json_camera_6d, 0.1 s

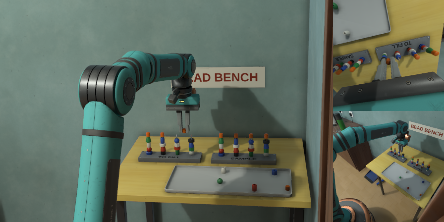R 62 62 1891, 6 95 30, -98 0 19, 12. Camera 757, -5 -95 -30
{"arm": {"position": [0.062, 0.062, 1.891], "rotation": [-0.183, 0.305, -0.935, -0.981, 0.000, 0.192], "gripper": 0.012}}

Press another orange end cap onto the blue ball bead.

{"arm": {"position": [0.037, 0.059, 1.909], "rotation": [-0.183, 0.307, -0.934, -0.982, -0.005, 0.191], "gripper": 0.009}}
